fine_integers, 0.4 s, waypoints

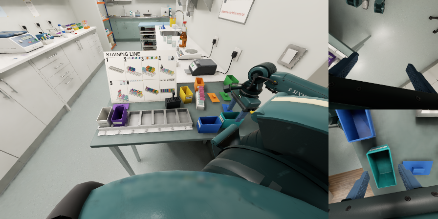R 205 -529 84, 2 0 -100, 85 -52 1, 66. L 345 233 282, 0 0 -100, 0 100 0, 110. Base. Head -34 45. Camera 97 -46 469, 59 -40 -70, -57 -82 0
20542,-52906,8407,27346,15266,186,6625,34542,23318,28198,-24,31410,-4,11000,0,0,0,-6010,7781

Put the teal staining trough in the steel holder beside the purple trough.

20485,-52910,6208,27348,15259,194,6625,34549,23315,28198,-24,31410,-2,11000,1,-1,0,-6005,7781
